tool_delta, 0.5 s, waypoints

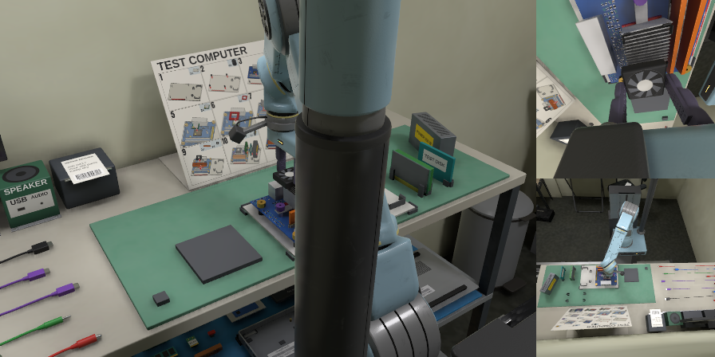R 18 504 913, -1 100 -1, 52 0 -85, 49. Base. Camera 625, -1 50 86, 100 2 0

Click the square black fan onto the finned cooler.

R525510509499502502490 B500500500
